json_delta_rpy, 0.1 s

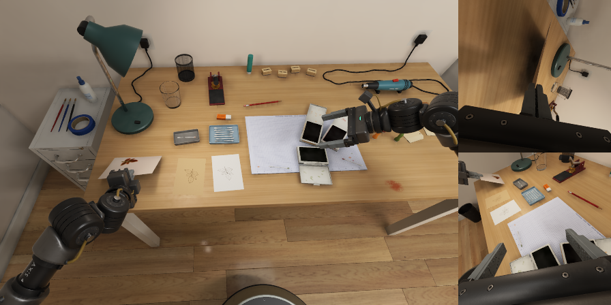R 665 -159 920, 27 74 -61, 94 -35 0, 110. L 586 472 823, 81 11 -57, 57 8 82, 2. Camera 226 178 1489, 54 -4 -84, -5 -100 1

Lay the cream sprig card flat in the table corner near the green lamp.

{"left": {"position": {"x": -4.0, "y": -0.4, "z": -11.7}, "rotation": {"roll": 0.0, "pitch": 0.3, "yaw": 0.1}, "grip": 0.00}}
